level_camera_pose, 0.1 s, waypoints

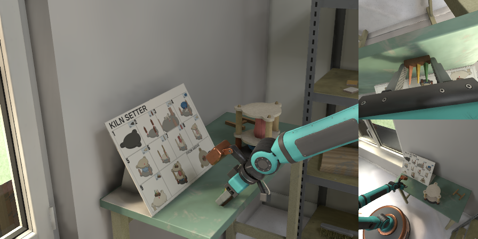R 123 767 1256, -49 79 36, -59 0 -81, 55. Camera 789, -1 37 93, 100 3 0
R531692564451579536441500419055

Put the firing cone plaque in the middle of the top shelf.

R533682567451579537440500420045
